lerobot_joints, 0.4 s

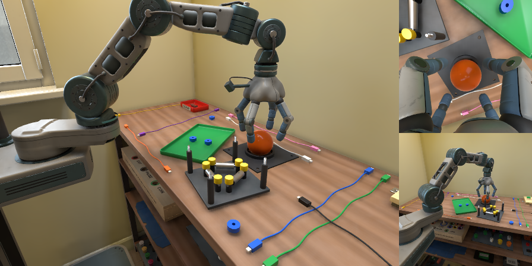R joints 28 6 37 71 0 73 -51, 596 -342 77, 0 0 -100, 96 29 0, 95, tips 0 -57 157, 57 0 157, 0 57 157, -57 0 158. Torso joints 572. Base. Camera 95 -787 345, 50 78 -38, 83 -55 -3
{"j1.pos": 28.0, "j2.pos": 6.2, "j3.pos": 37.1, "j4.pos": 70.5, "j5.pos": -0.3, "j6.pos": 72.5, "j7.pos": -50.6, "grip.pos": 59, "thumb_x.pos": 0.0, "thumb_y.pos": -57.5, "thumb_z.pos": 157.4, "index_x.pos": 57.2, "index_y.pos": 0.0, "index_z.pos": 157.3, "middle_x.pos": 0.0, "middle_y.pos": 56.6, "middle_z.pos": 157.1, "ring_x.pos": -56.8, "ring_y.pos": 0.0, "ring_z.pos": 157.6, "t1.pos": 572.3, "forward.pos": 0.0, "left.pos": 0.0, "turn_left.pos": 0.0}

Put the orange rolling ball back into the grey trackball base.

{"j1.pos": 27.8, "j2.pos": 6.5, "j3.pos": 38.9, "j4.pos": 73.7, "j5.pos": -0.2, "j6.pos": 67.5, "j7.pos": -50.7, "grip.pos": 59, "thumb_x.pos": 0.0, "thumb_y.pos": -57.4, "thumb_z.pos": 156.8, "index_x.pos": 57.3, "index_y.pos": 0.0, "index_z.pos": 157.5, "middle_x.pos": 0.0, "middle_y.pos": 57.5, "middle_z.pos": 157.3, "ring_x.pos": -56.9, "ring_y.pos": 0.0, "ring_z.pos": 157.4, "t1.pos": 572.4, "forward.pos": 0.0, "left.pos": 0.0, "turn_left.pos": 0.0}
